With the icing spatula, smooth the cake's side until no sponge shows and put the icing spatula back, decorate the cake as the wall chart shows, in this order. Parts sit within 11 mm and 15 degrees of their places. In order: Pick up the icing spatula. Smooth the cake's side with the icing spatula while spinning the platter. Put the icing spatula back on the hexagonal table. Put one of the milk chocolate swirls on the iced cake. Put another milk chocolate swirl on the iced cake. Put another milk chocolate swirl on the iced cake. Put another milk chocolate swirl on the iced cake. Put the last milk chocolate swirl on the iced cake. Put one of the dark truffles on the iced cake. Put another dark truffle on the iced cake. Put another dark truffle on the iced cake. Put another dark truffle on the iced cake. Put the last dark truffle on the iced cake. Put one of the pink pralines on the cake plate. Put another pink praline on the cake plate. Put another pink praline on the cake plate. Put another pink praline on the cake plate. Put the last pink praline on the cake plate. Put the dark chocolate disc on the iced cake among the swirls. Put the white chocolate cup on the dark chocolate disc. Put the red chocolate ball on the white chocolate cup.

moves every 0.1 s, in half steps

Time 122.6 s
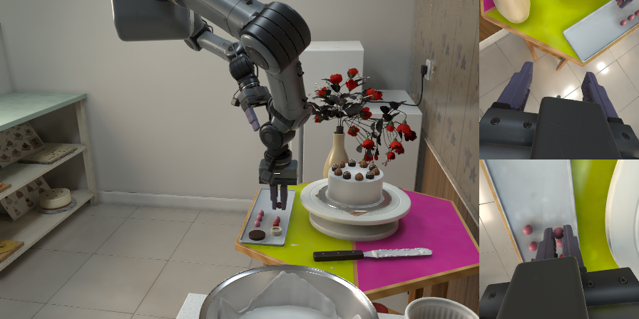C519 R522629519503599516598500482014e513515447 L519596593535578449417500444071e458530696

R519440469498476501500
R529442457498466501500
R539448451500462500500
R545454448500464500500
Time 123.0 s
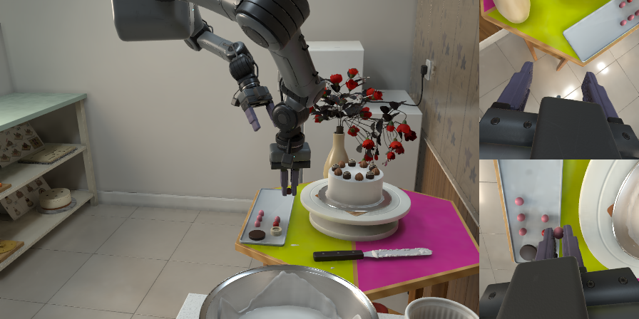C519 R528616511500599516600499505014e511504440 L519596593535578449417500444071e458530696

R550458450500464500500
R555462450500462500500e502460492
R560468451498462501500
R564472454498464501500
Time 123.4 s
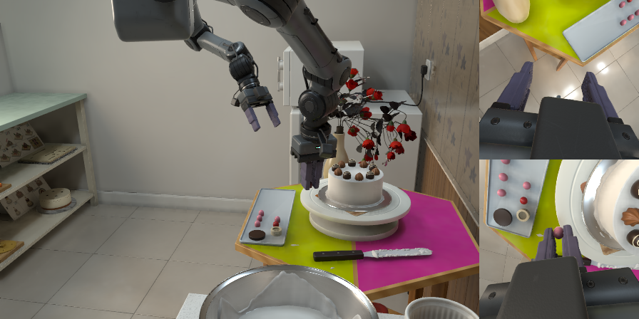C519 R540607499495599515594499533014e511496438 L519596593535578449417500444071e458530697

R567476459500464500500
R570480462500462500500
R575484466500462500500
R578488471500464500500
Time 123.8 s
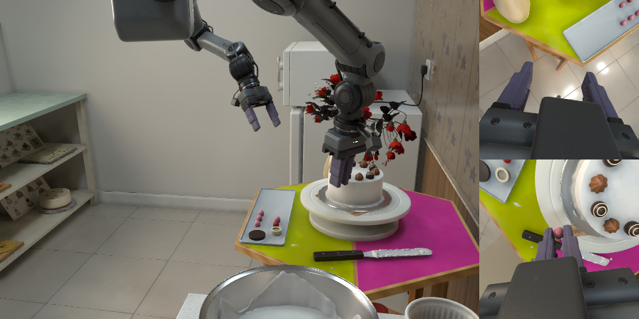C519 R556603491491599513581500558014e516492442 L519596593535578449417500444071e459530696

R580492479499464498500e549484548
R581496490497462499500e554488562
R583500502499462498500
R579506511500464500500
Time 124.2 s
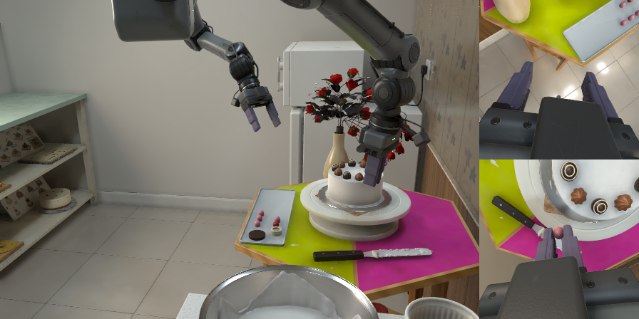C519 R574602488488599510561499579014e527490454 L519596593535578449417500444071e459530696

R576512522498464501500
R569518538500466500500
R555524550499472498500
R539530554499482498500
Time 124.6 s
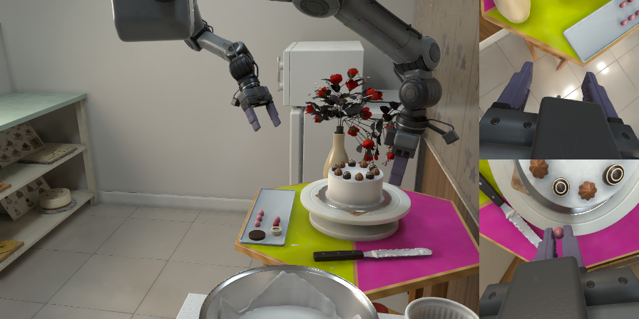C519 R589605496486599507540500592014e537495476 L519596593535579449417500444071e459530696

R522540552499492498500
R508548544
R497548527
R491544512
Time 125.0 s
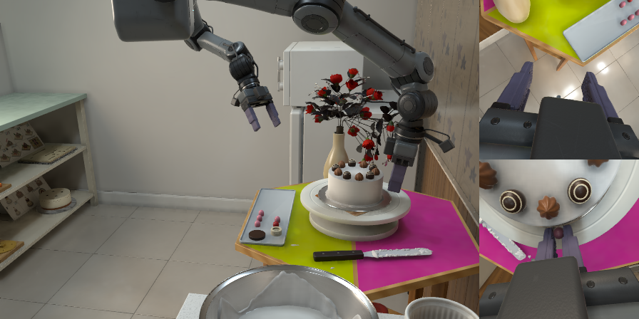C519 R591615506486599506536500593014e539504489 L519596594535579449417500444071e459530696

R490530503
R494518501
hold
hold
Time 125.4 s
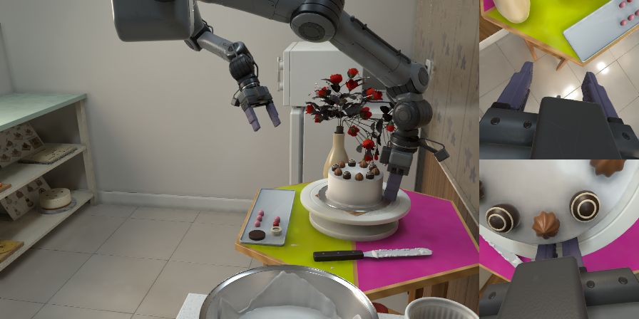C519 R590620506486599506536500593014e538507490 L519596593535578449417500444071e459530696

hold
R500500500500500500513
hold
hold
hold
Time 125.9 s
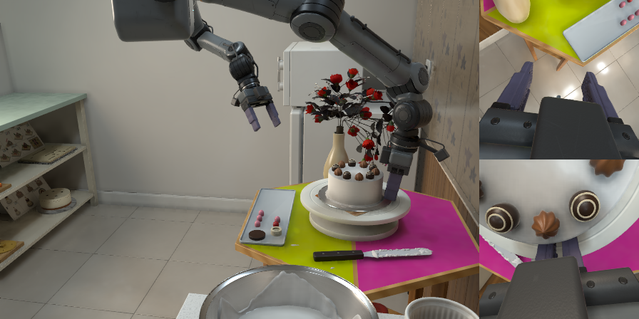C519 R590620506486599506536500593014e538507490 L519596593535578449417500444071e459530697

hold
hold
R505484497
R513458495
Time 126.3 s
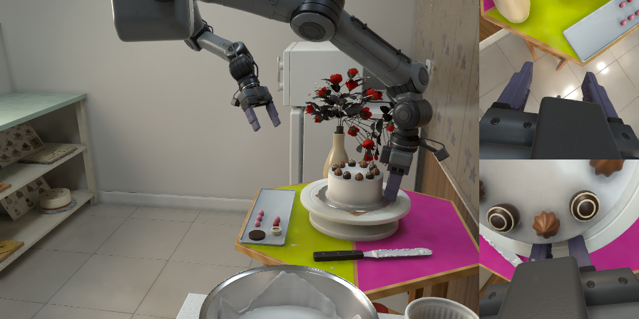C519 R590618506486599506536500593027e538506490 L519596594535579449417500444071e459530697

R518434490500504500500
R509424488500510500500
R491424484497518499500
R468426483495528498500
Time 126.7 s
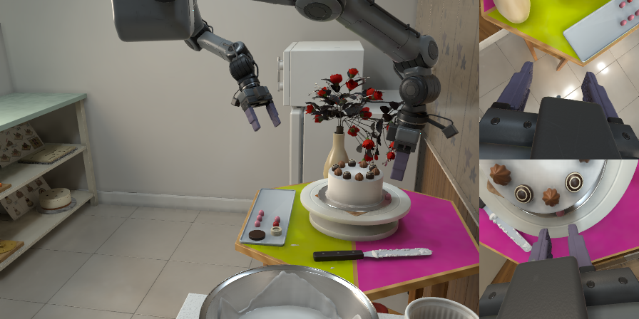C519 R591603503487599506543500590027e539495480 L519596593535578449417500444071e459530697

R445436487495534498500
R428454494497536499500
R415472503497536499500
R410484510495536498500
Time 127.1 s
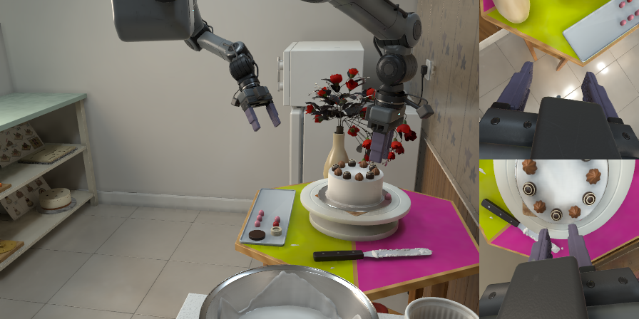C519 R576592502491599505566502575027e531488459 L519596593535578449417500444071e459530697

R410496515496536497500
R409506518497536499500
R410512519496536500500
R412518523495536498500
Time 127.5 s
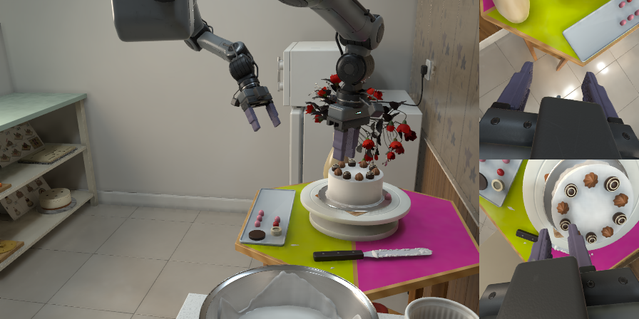C519 R557592505494600504584503554027e523490449 L519596593535578449417500444071e459530697

R415526524496536497500
R417534527496536497500
R422538529495536498500
R426542531495536498500e506534515
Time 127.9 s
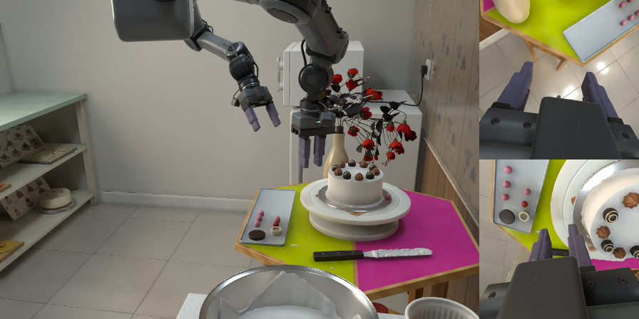C519 R538599511497600501596503528027e521497448 L519596593535579449417500444071e459530696

R428548530496536497500e507538521
R430554531496536497500e508546527
R436558533496536497500e509552534
R440560533496536497500
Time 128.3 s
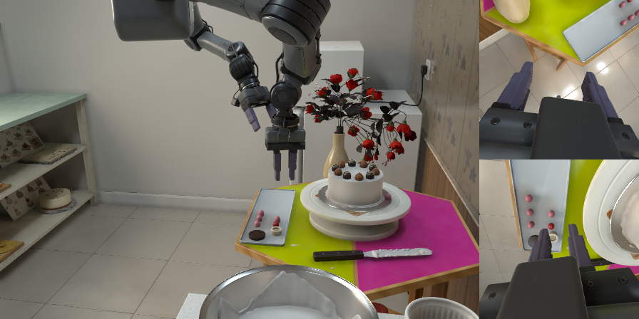C519 R523611518499600498600501501027e523507454 L519596593535579449417500444071e458530696

R444564531496534497500
R447568529497528499500
R458564523497518499500
R474554514
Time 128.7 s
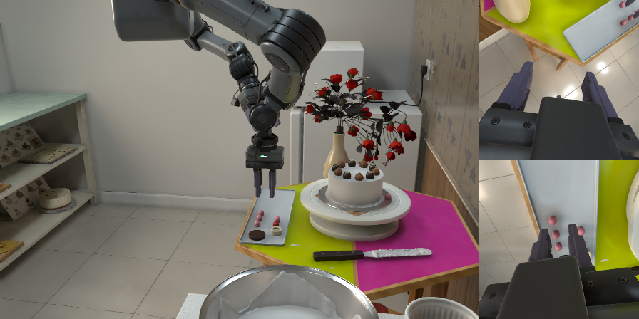C519 R512625524500600496598500480027e522520462 L519596593535579449417500444071e459530696

R489538508500502500500
R496516502
R500504500
hold
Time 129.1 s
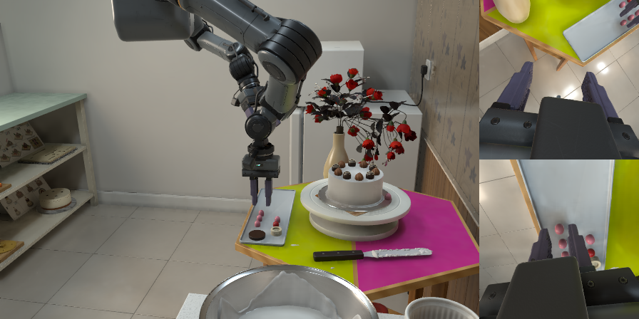C519 R510630525500600496598499479027e521524464 L519596593535578449417500444071e458530696

hold
R499522498500500500497e501504506
R499542498
R498534501
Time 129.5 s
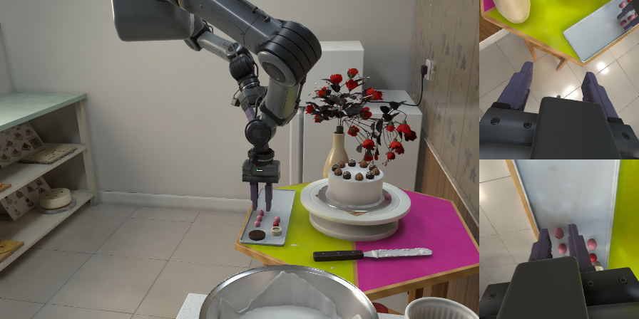C519 R510635525499600496598500479027e521525465 L519596593535578449417500444071e458530696

R500514500
hold
R499502498501500502497
hold
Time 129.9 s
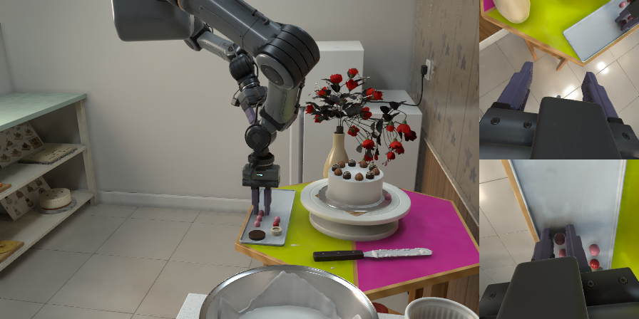C519 R510637525499600496598500479021e521526465 L519596593535578449417500444071e458530696

R500500500500500500497
hold
R500500500500500500497
R500500500
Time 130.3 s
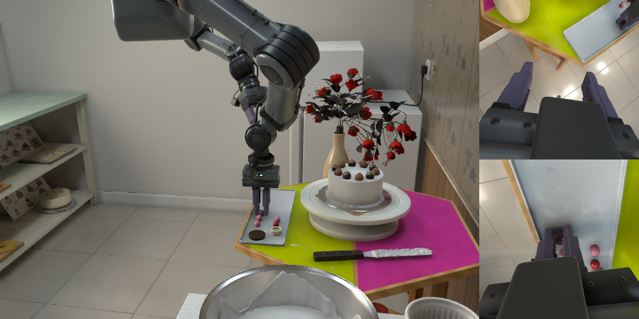C519 R510637525499600496598500479015e521526465 L519596593535578449417500444071e458530696

R500496500500500500497
R500476500
R504452500500500500497
R516438500500504500500
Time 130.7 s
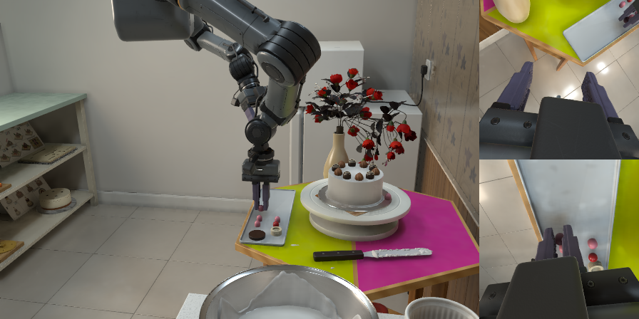C519 R510632525499600496598500479014e521524464 L519596593535578449417500444071e458530696

R533430502500508500497
R553428505500510500500
R569430506498514501500e527452503
R576434506498516501500e527450503
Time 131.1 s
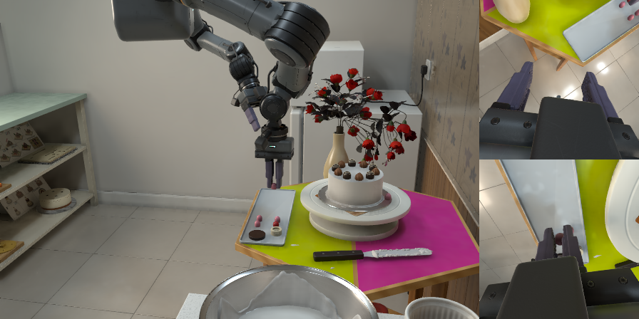C519 R521616526499600496596500471014e525515462 L519596593535578449417500444071e458530696

R579436507500516500500e523452504
R583440507500516500500e526446511
R586444508500514500500e529442520
R589448508500514500500e529438523
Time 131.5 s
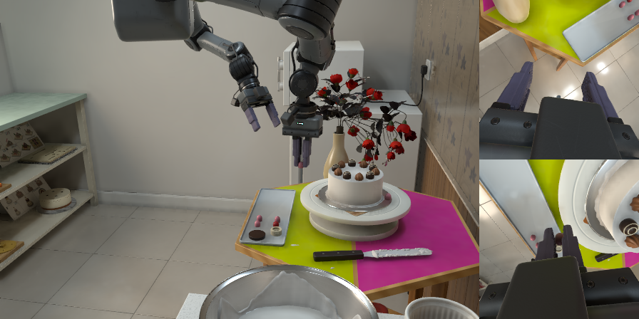C519 R539603528498600497592500460014e531503464 L519596593535578449417500444071e458530696

R591452507498516501500e526442527
R594458510498516501500e523460533
R597466511500516500500e518474533
R599478510500516500500
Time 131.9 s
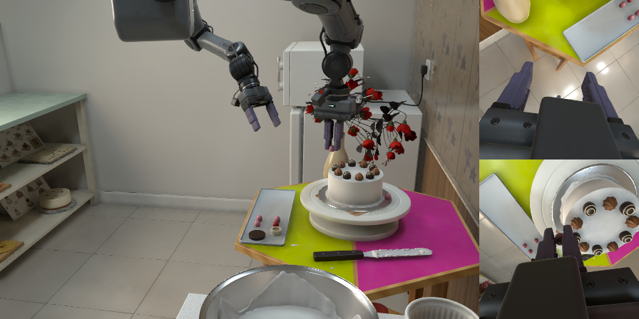C519 R560593530497600496586500449014e536493471 L519596593535578449417500444071e459530696

R600492512499514498500
R593512511499514498500
R581532510500514500500
R554558507502510499500
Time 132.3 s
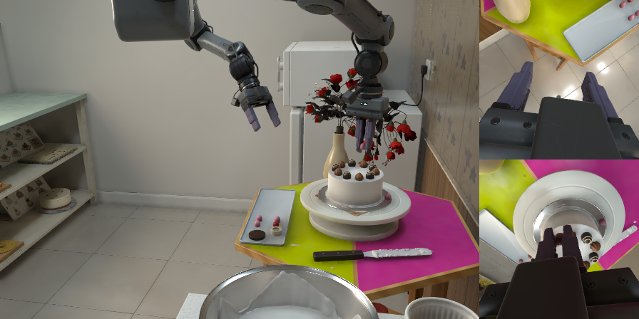C519 R581595532497600496580501440014e540495484 L519596593535578449417500444071e459530696

R529576503501508497500
R508582498
R498576496e497538527
R493562495
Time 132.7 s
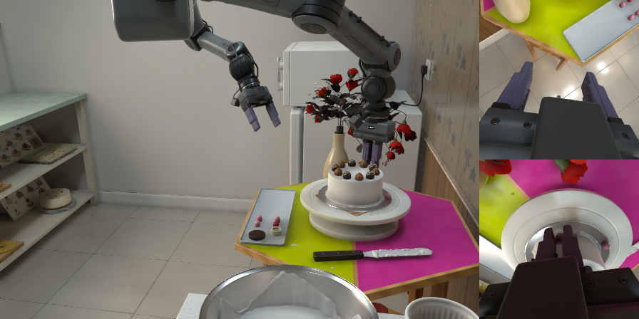C519 R584612532497600497577500437014e539505492 L519596593535579449417500444071e459530696

R493548492
R494532494
R497518499
R500508500
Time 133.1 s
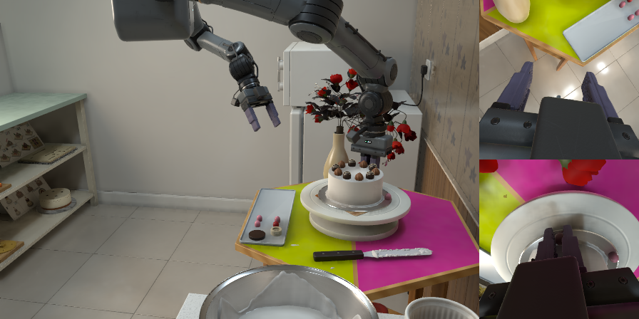C519 R583619531497600497578500437014e538509494 L519596593535578449417500444071e458530696

hold
hold
R500500500500500500513
hold
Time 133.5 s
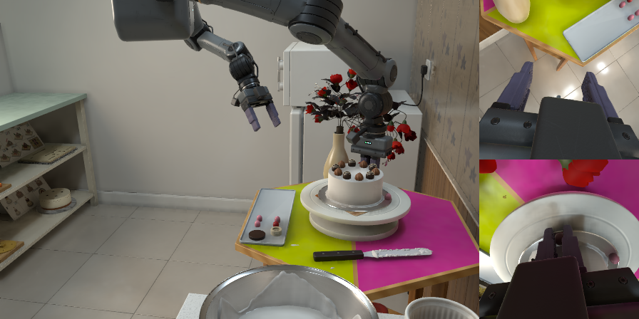C519 R583620531498600497578500437014e538509494 L519596593535578449417500444071e458530696

hold
hold
hold
hold
